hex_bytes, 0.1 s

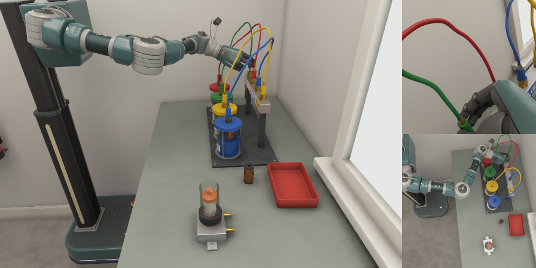R 185 308 1120, 73 54 43, 52 -2 -86, 10, tips 16 34 124, 24 59 125, 7 59 125, -10 43 56, -22 42 51. Base. Camera 1356, -2 49 87, 100 5 0

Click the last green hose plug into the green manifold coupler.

7E4804810800800800FFF800800800800800800800800800800800800800800800800800800
